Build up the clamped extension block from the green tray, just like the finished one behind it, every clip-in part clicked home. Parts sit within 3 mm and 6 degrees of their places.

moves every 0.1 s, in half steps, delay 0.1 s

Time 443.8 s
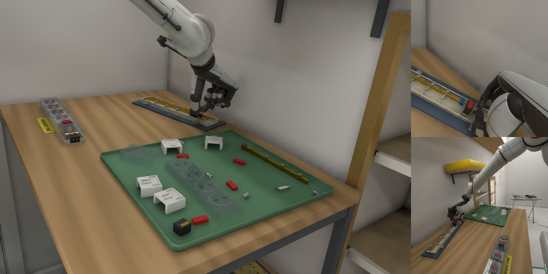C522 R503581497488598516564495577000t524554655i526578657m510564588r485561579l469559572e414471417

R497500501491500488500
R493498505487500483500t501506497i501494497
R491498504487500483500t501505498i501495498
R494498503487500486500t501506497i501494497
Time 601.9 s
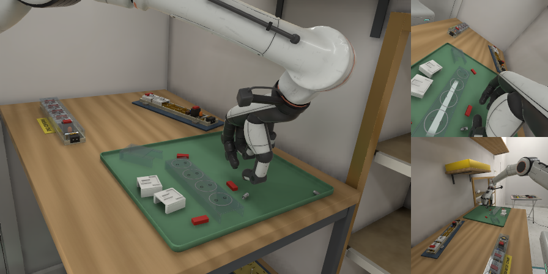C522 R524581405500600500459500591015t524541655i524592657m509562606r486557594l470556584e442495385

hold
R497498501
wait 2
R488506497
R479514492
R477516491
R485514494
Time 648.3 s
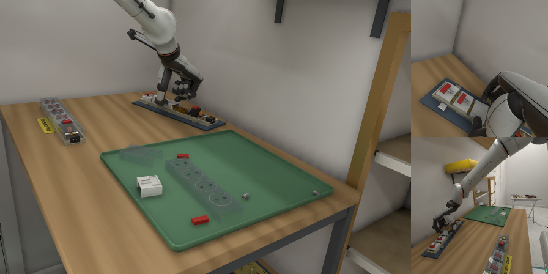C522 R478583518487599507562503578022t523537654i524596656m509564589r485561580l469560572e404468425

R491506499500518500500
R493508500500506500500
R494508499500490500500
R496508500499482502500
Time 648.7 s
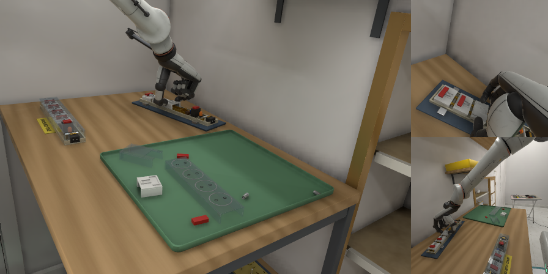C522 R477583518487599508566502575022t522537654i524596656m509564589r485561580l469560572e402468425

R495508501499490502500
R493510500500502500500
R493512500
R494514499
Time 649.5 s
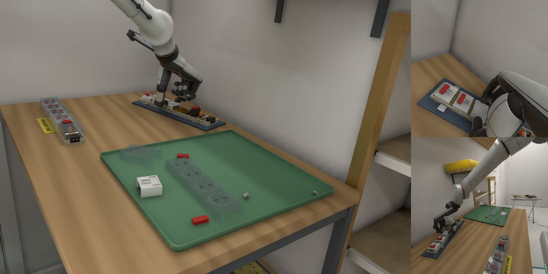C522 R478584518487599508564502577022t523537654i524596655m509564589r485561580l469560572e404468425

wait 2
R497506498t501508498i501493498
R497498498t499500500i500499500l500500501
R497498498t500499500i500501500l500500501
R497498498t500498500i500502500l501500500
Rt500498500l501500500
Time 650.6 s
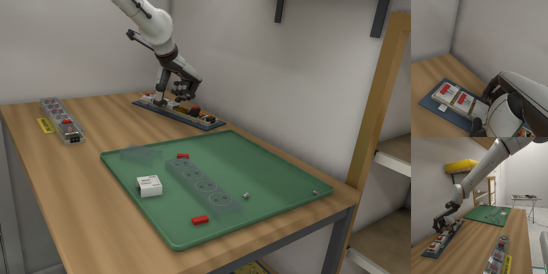C522 R477584518487599507564503577025t522535654i524599656m509564589r485561580l469560573e403468425

R500482493500502500500
R499472478500510500500
R498470460500518500500m500498507r501497504l500498505
R498472439498528499500t501499500i500501500m500499508r501496506l500499505
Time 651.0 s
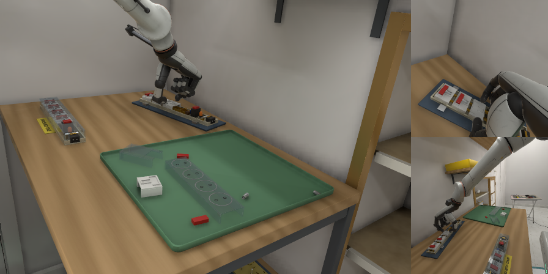C522 R477580515487599508568503574025t522535654i524598656m509564590r485561580l469560573e401466423

R499480423497536498500m500500508r501498510l500498505
R496486419497538498500m500500508r500499507l501499503
R495492421497536498500m500499507r500500506l502497505
R496496424495536497500m500499505
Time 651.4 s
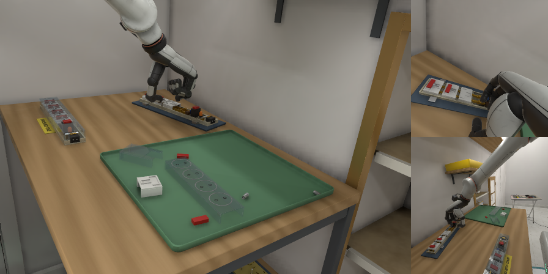C522 R477576497491599511586502551026t523534654i524599656m509562603r486557591l469556580e390459412

R497498422495536497500i500500501r500500503l501499504
R496498419494538499500m500500501
R497498417494540499500
R498496408494544499500
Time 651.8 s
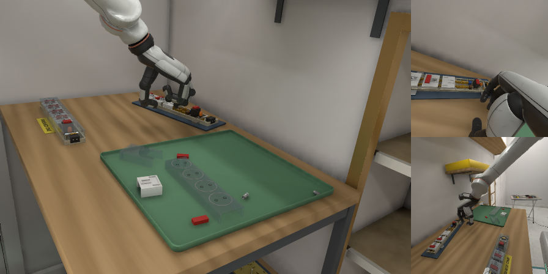C522 R476576481495599512597502524026t523534654i524599657m509562605r486557594l470555584e382456405

R495496393491550499500m500500501
R495496381491556499500
R495496377491558499500
R498496376491560499500
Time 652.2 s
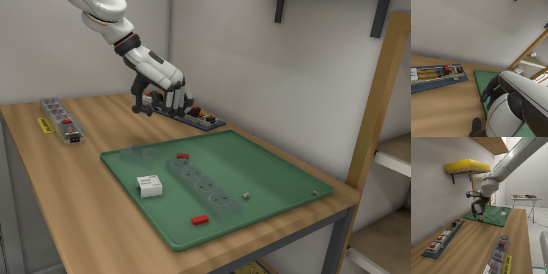C522 R476575456500600510599502485026t523534654i524599657m509562606r486557594l470555584e375454398

R498496376490560501500
R497498378492558502500
R496498380492558502500
R497498378491560504500
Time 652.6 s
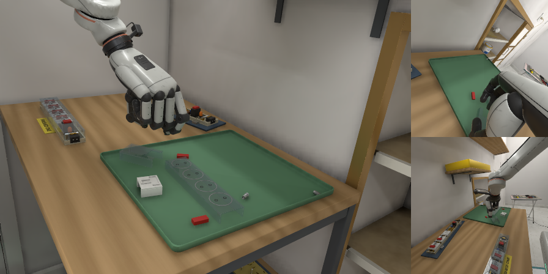C522 R476575430502600507583502444026t523534654i524599657m509562606r486557594l470555584e371454395

R497496378491560504500
R497500382491558504500
R497504390493554505500
R499510407494546503500
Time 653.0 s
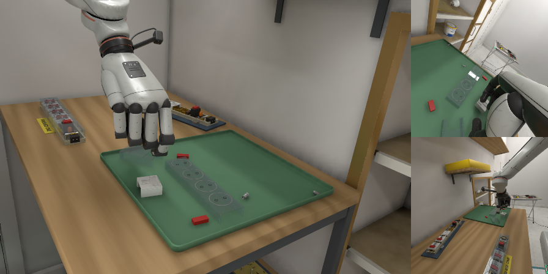C522 R475574405501600503552502415026t523534654i524599657m509562606r486557594l470555584e373454395

R500516428494534503500
R499518453495524501500
R498516476
R498512492497504501500
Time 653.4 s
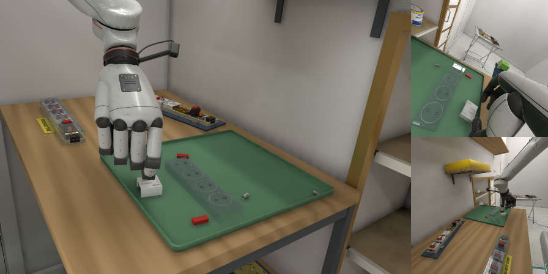C522 R475578394501600501536501407026t523534654i524599657m509562606r486557594l470555584e378455396

hold
hold
hold
R510506503
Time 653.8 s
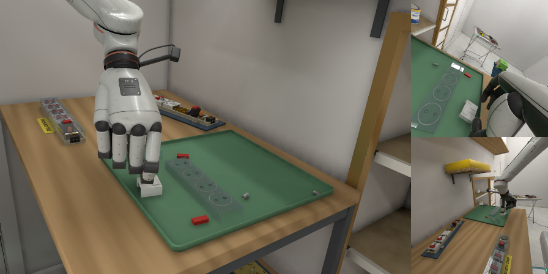C522 R475579394500600501535501406026t523534654i524599657m509562606r486557594l470555584e379455397

R519514507497500501500
R519516507
R514514504
R506516501
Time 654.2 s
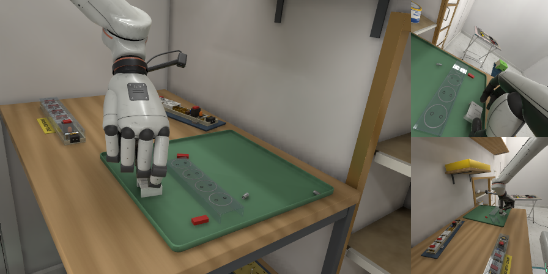C522 R479582395499600499535500406026t523534654i524599657m509562606r486557594l470555584e385456399

R500518500
R498516499
R500510500
hold
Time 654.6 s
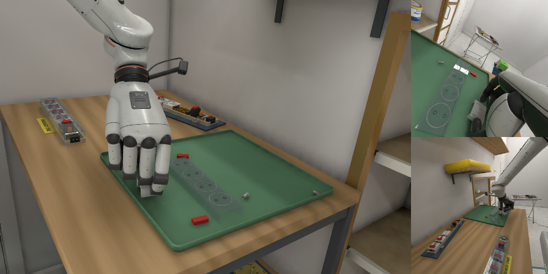C522 R479585395500600499535500406026t523534654i524599657m509562606r486557594l470555584e387457399

hold
hold
Rt501506501i500495500
hold
Ri500495500
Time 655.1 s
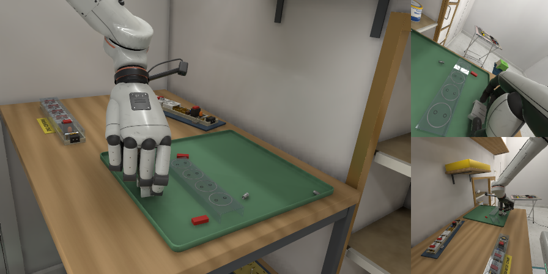C522 R479585395500600499535500406021t524537655i524597657m509562606r486557594l470555584e387457399

Rt500501499i501497499m500500499
Rt500502498i501496498m500500497r499500497l500500498
Rt500504498i501495498m500500496r499500496l500501497
R498498499m500500496
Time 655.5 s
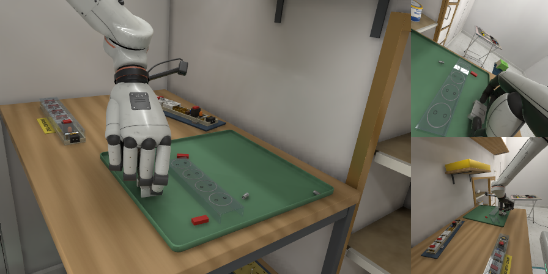C522 R479585395500600499535500406021t524537655i524596656m509562604r486557592l470555583e387457399

R498494499m500500497r500501497l501501498
R500488500t500505498m500500497l501500498
R500482500t501506498i501495498r500501497
R500476500t501507498i501494498m500500498l500500498
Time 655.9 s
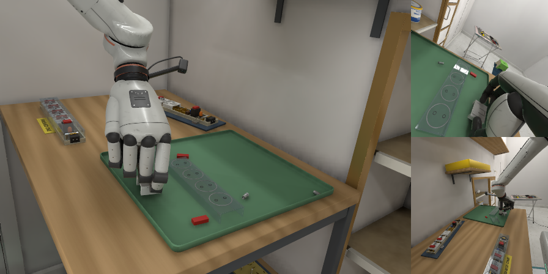C522 R479583395500600499535500406021t524537655i524595657m509562599r486558588l470556580e386456399

R500472500
R500468500t501508498i501493498m500500498r500501498l500501498
R500468500
R498476499t501509497i501491497m500500497r500501498l501501498
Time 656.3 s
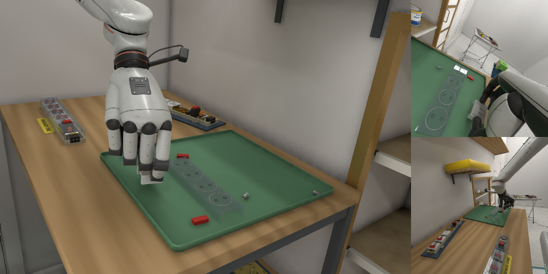C522 R479577395500600499535499406021t524537655i524596657m509562597r486559586l469557577e382455398

hold
Rt501511496i502490496m500501498r500501498
R500500500
Rt501512496i502489496m500501498r500501498l500500498
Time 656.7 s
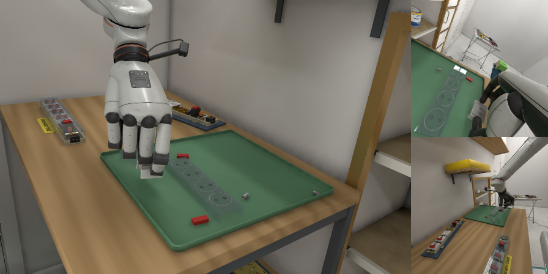C522 R479576395500600499535500406021t524537655i525596657m509563594r486559584l470558576e381455397

hold
R500498500t501513496i501487495m500500498r499501498l500501498
R499492502500498500500
R500484507500494500500t501514495i502486495m500500498r500501498l500501499
R501478526501486498500
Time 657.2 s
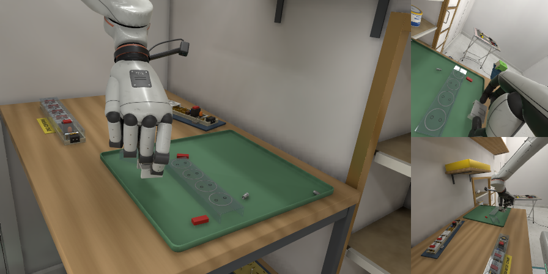C522 R479575395500600499536499407021t524537655i524595657m509563592r485560582l469559574e380455397

R503478550501474498500
R505482579500460500500t501515494i502486494m500501498r499500498l500500499
R506488601500448500500
R508494613501442498500
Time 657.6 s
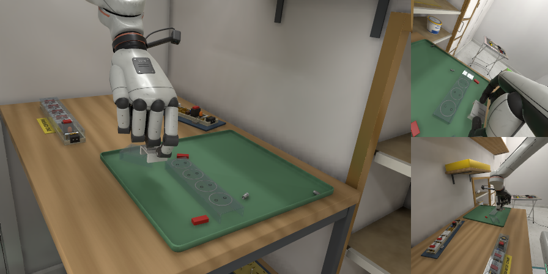C522 R480571409500600499557499418022t524537655i524595657m509564590r485561580l468559573e376455397

R507498620504436498500
R509500623504434498500
R509498623505434499500
R509498623504436500500
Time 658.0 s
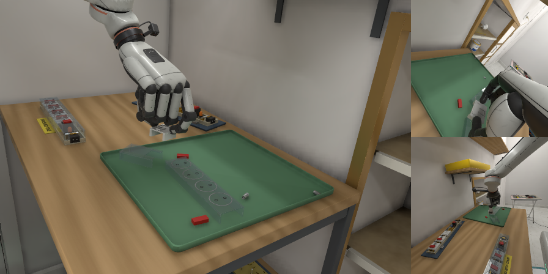C522 R482570435502600498588498452022t524537655i524595657m509564589r485561580l468559572e376455398

R509498623505436499500
R510498622505436499500
R508498621507436500500
R510498619507438500500
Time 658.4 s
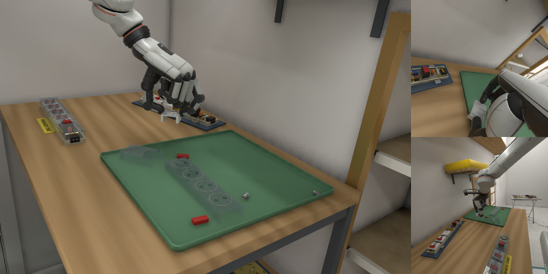C522 R484570462502600499600498498022t524537655i524595657m509564589r485561580l468559572e380456403

R511498613507440500500
R510498598507446500500
R508496581507456500500
R508496574507460500500
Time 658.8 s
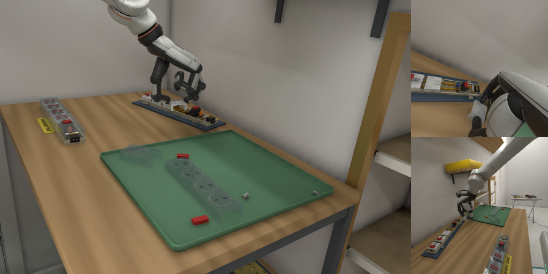C522 R485570483501600501593499536022t524537655i524595657m509564589r485561580l468559572e386457408

R507500571507462500500
R507506571507462500500
R508508570504464500500
R507514560504470500500
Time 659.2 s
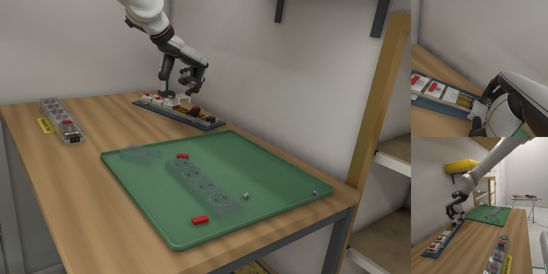C522 R487571501500600502576498564022t524537655i524595657m509564589r485561580l468559572e396462416

R505520547506476501500
R503522527506486501500
R502516508504494500500
R502512497
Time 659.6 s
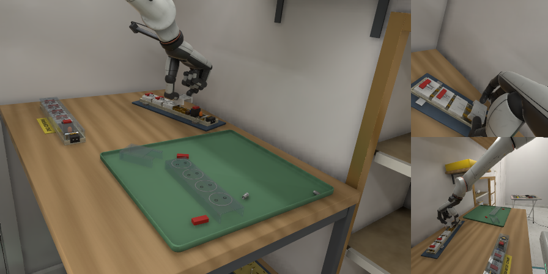C522 R487576510499600503566498575022t524537655i524595657m509564589r485561580l468559572e401465421

R504508493
hold
hold
R499498497
